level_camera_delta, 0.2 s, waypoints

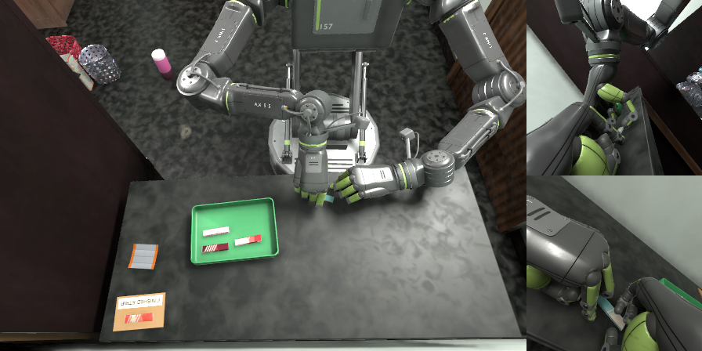R 70 732 316, 1 100 0, -6 0 -100, 10, tips 17 29 107, 17 65 108, 6 43 74, -10 40 66, -21 39 59. L 119 727 315, -63 78 -7, 77 63 7, 0, tips 21 -44 80, 25 -54 127, 6 -43 74, -10 -40 67, -22 -39 60. Base. Camera 1512, -8 89 45, 100 9 0

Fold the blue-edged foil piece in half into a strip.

R498502498501500500501t500500500i500500499m500500500r500500499l500500500 L501525504501500495500t500499501i495520492m500500500r500500500l500500500 B501500500
